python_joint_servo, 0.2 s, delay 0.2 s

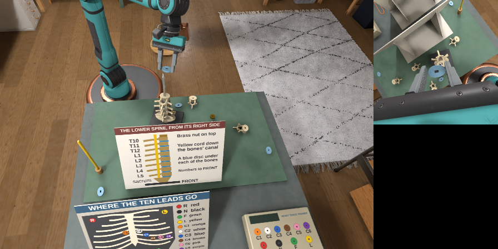R joints -86 -1 83 -23 87 -117, 192 601 381, 40 16 -90, 36 -93 0, 40. Base. Camera 672 1024 989, -45 -29 -84, -60 80 4
arm.servo_j([-1.499, -0.026, 1.443, -0.404, 1.522, -2.034])
arm.gripper.move(0.040)
base.move(0.000, 0.000, 0.000)

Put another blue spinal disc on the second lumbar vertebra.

arm.servo_j([-1.460, -0.046, 1.466, -0.379, 1.475, -2.140])
arm.gripper.move(0.036)
